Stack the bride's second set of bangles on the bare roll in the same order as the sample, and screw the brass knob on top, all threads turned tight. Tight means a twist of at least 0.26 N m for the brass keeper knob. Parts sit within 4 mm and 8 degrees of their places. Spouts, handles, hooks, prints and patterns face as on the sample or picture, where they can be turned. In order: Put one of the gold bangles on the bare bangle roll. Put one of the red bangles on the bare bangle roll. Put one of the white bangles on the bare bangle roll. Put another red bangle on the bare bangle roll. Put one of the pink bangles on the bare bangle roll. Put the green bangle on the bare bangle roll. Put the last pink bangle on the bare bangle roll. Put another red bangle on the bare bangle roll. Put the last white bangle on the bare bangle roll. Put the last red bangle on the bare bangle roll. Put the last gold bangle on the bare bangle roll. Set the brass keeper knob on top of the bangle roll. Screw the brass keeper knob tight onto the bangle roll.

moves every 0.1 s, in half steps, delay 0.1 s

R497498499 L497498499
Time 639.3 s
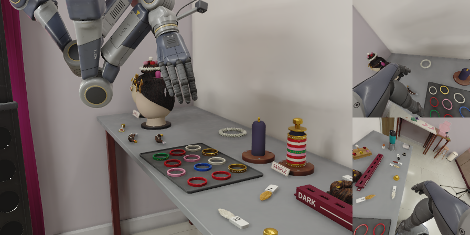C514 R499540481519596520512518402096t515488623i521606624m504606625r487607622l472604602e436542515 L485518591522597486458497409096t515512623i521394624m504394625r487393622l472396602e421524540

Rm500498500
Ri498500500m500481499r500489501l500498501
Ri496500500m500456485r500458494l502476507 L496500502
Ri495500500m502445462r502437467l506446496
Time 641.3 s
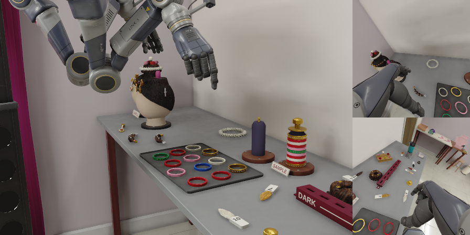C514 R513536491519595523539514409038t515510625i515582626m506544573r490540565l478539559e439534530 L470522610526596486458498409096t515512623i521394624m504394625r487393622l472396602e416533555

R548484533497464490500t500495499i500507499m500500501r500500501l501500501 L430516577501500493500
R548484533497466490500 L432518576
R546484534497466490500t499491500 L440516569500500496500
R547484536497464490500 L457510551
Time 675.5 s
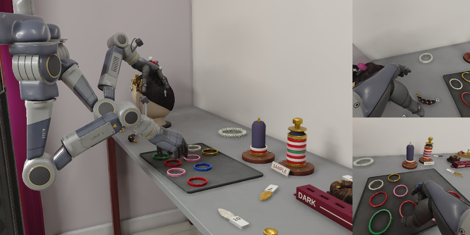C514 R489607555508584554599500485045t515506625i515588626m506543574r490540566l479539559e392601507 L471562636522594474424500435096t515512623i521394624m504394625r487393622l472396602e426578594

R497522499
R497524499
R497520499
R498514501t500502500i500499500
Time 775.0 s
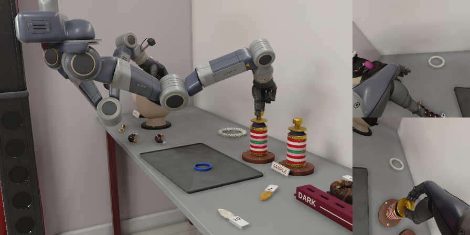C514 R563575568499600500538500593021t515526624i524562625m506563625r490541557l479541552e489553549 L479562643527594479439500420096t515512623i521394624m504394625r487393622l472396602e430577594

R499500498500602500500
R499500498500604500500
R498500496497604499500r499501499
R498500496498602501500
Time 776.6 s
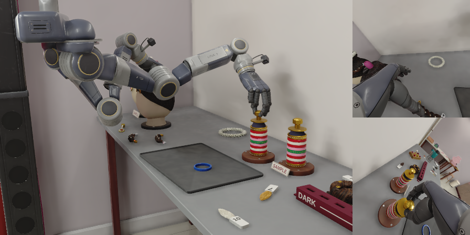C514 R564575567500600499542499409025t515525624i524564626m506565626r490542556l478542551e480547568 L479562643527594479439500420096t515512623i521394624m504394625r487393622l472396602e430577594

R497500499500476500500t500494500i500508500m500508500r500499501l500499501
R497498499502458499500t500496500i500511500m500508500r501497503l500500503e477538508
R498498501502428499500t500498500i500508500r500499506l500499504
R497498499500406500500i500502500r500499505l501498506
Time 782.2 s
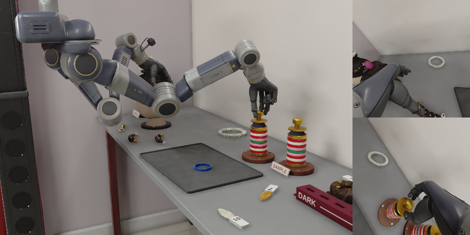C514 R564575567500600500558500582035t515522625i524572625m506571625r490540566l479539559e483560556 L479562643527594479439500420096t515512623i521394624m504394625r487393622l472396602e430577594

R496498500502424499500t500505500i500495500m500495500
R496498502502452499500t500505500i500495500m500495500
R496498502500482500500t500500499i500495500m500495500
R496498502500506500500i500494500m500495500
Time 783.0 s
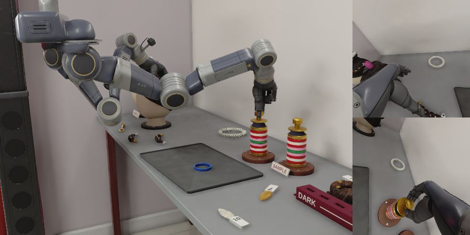C514 R564575567500600500534500594022t514527624i524565625m507564625r490540565l479539558e490552549 L479562643527594479439500420096t515512623i521394624m504394625r487393622l472396602e430577594

R499498503500600500500i499492498r500500497l501500497e445552553
R499498503499602498500r500500497
R498498501499604498500t503517496r500500497l500500498
R498498501500604500500r500500497l500500498
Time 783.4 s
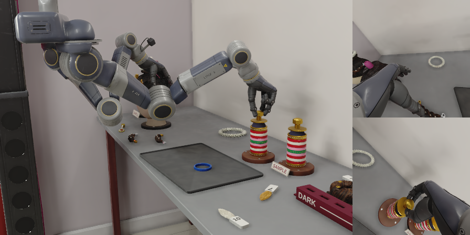C514 R563575567500600500588500547021t514528624i524564625m506564625r490540561l479539555e478563559 L479562643527594479439500420096t515512623i521394624m504394625r487393622l472396602e430577594

R500498500500604500500
R500498500497604499500r500501497l500501498
R500498500497604499500
R500498500497602499500
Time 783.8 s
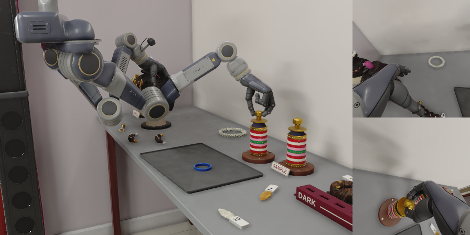C514 R563575567500600501596501472021t514528625i524564625m506564625r490540558l479540552e472565566 L479562643527594479439500420096t515512623i521394624m504394625r487393622l472396602e430577594

R500498500500602500500
R500498500499600498500t505517495r499501499l500501499
R500498500497578499500
R499498498498548501500t504513497i499495499m500495499
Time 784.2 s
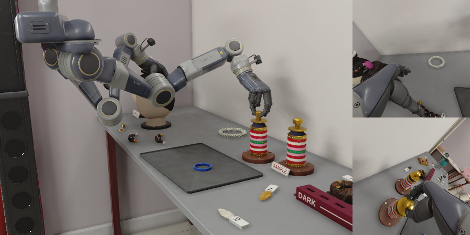C514 R563575567500600500553500415021t514528624i524564625m506564625r490541557l478541551e477554569 L479562643527594479439500420096t515512623i521394624m504394625r487393622l472396602e430577594

R499498498500520500500t501504499i500498499m500498499r501500500
R500498500500502500500t500499500i500501500m500501500r501499501l500499501
R498498501500492500500t500498500i500502500m500502500
R498498501500488500500t500497500i500503500m500503500
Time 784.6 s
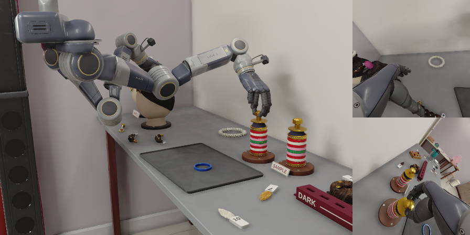C514 R563575567500600500542500409024t513526625i524565625m505565625r491541557l478541552e480548568 L479562643527594479439500420096t515512623i521394624m504394625r487393622l472396602e430577594

R497500499500478500500t500496500i500504500m500504500
R497498499500464500500t501494500i500507500m500508500r500499502l501499503e479532507
R497498499500438500500m501506500r499501505
R497498499500412500500r499500505
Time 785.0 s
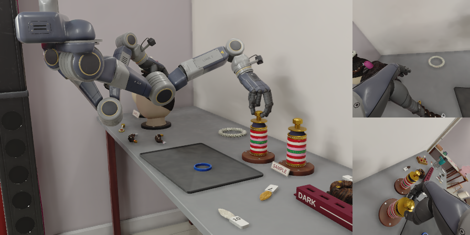C514 R563575568500600501561501421036t514521625i524572625m506572625r491540559l479540554e477553569 L479562643527594479439500420096t515512623i521394624m504394625r487393622l472396602e430577594

R497498499499400498500t501499500r500499503l500500502
R496498497499398498500t501500500r500499503
R496500497500398500500l500500502
R499498498500398500500r500500502
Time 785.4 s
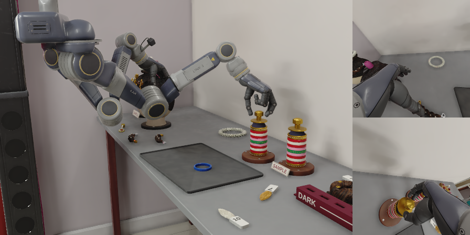C514 R563576568500600500598500482039t515519624i524574625m506574625r490539564l478539556e471564567 L479562643527594479439500420096t515512623i521394624m504394625r487393622l472396602e430577594

R499498498500398500500r500500502l500500502
R497500499500398500500e538478470
R497500499500398500500r500501501l500500502
R498498501500398500500t500505500i500496500m500496500
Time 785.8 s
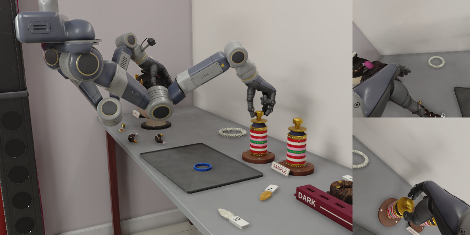C514 R563576567500600500584500555039t515520624i524574625m506574625r490540566l478539558e477564561 L479562643527594479439500420096t515512623i521394624m504394625r487393622l472396602e430577594

R497498499500398500500i500495500m500495500l501500501
R496496500502402499500t500505500i500495500m500495500
R496496502503424501500t500505500i500495500m500495500
R496498502501452502500t500504500i500495500m500495500
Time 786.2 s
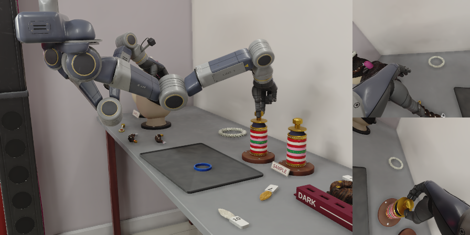C514 R564575568500600500526500597029t515525625i524568625m506568625r490540566l479539560e489553550 L479562643527594479439500420096t515512623i521394624m504394625r487393622l472396602e430577594

R496498502500482500500t499500500i500495500m500495500
R496498502500504500500t500499500i500495500m500495500
R496498502500508500500t500505499i499498499m500499499
Rt501513497i499497499m500498498r500500498l500500498
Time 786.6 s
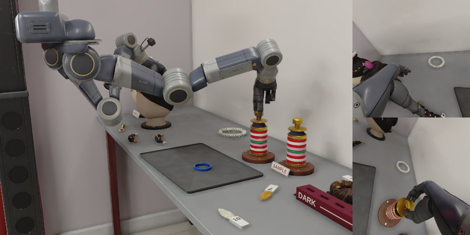C514 R564575568500600501515500599024t515524625i524564626m506563626r490540566l479539560e492548546 L479562643527594479439500420096t515512623i521394624m504394625r487393622l472396602e430577594

Rt502519495i499495498m500495497r500500497
Rt502518495i499494498l500500497
R496498502500504500500i499493498m499493498r500500497
R496498502499516498500r500500497l501501498
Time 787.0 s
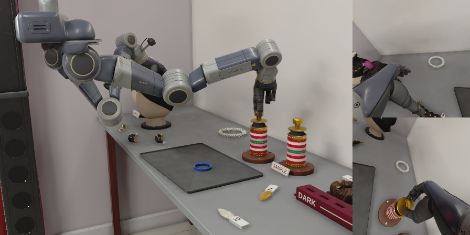C514 R564575567499600500516500599022t515528624i524565625m507564625r490540563l479539557e492549547 L479562643527594479439500420096t515512623i521394624m504394625r487393622l472396602e430577594

R496498502499534498500r500500497l501501498
R499498503500562500500r500500497l500501498e467542539
R499498503500588500500
R498498501500600500500r500501497l500500498
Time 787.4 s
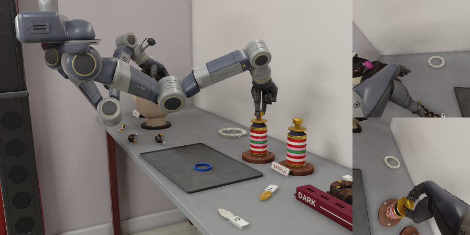C514 R564575567500600500549500587021t515527624i524564625m506563625r491540560l479541554e487555552 L479562643527594479439500420096t515512623i521394624m504394625r487393622l472396602e430577594

R498498501500604500500e445542549
R498498501498604501500l500501498
R498498501498604501500r499501498
R500498500499604498500
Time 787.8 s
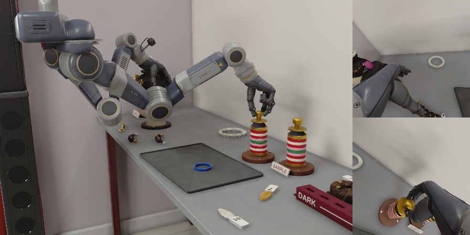C514 R563576567499600501596501529021t514527624i524564625m506563625r491541557l479541552e476564562 L479562643527594479439500420096t515512623i521394624m504394625r487393622l472396602e430577594

R500498500499604498500
R500500500497602499500
R500500500498602501500
R500498500498604501500
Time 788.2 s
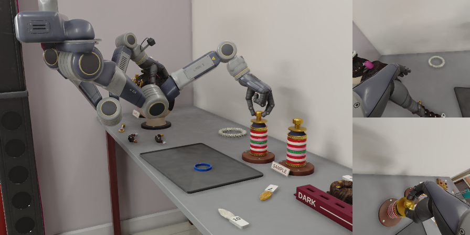C514 R563576567500600501589500455021t514527624i524564625m506563625r490542556l478542552e472563567 L478562643527594479439500420096t515512623i521394624m504394625r487393622l472396602e430577594

R499498498497600499500
R499498498497576499500
R499498498500550500500t503512497i499495498m500495498r500501500
R499498498500522500500t501504499i500498499m500498499
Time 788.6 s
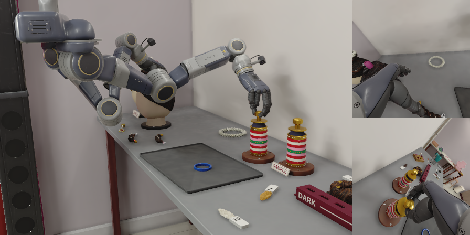C514 R563576567500600500545500411021t514527624i524564625m506564625r490542556l478542552e478550569 L479562643527594479439500420096t515512623i521394624m504394625r487393622l472396602e430577594

R498498501500500500500t500499500i500501500m500501500r500499500
R498498501500492500500t500498500i500502500m500502500r500499500
R498498501500490500500t500497500i500503500m500503500
R497498499500480500500t500496500i500504500m500504500
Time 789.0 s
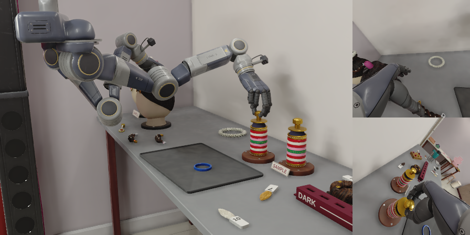C514 R563576568500600500544500410026t513525624i524566625m506566625r490541556l478542552e480548569 L479562643527594479439500420096t515512623i521394624m504394625r487393622l472396602e430577594

R497498499500464500500t501495500i500507500m500508500r500499504l500500502
R497500499500436500500l500500503e465552508
R497500499500412500500m501504500r500499507l500499504
R496498497500400500500t501499500
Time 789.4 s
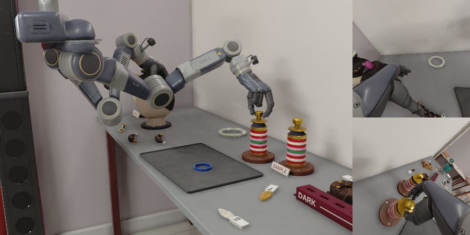C514 R563576568500600500573501432038t514521624i524573625m506574625r490540560l478541554e475555570 L479562643527594479439500420096t515512623i521394624m504394625r487393622l472396602e430577594

R496498497499398498500r500500504l501497504
R497498499499398498500l501498503
R499498498500398500500r500500502l501499503
R499498498500398500500
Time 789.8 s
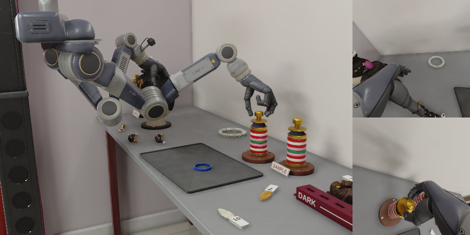C514 R563576568500600500600500501038t515520624i524573625m507574625r490540565l479539558e471565567 L479562643527594479439500420096t515512623i521394624m504394625r487393622l472396602e430577594

R497498499500398500500
R497498499500398500500
R497498499500398500500t500504500i499497500m500496500
R497500499501398502500t500505500i499496500m500495500e561442449
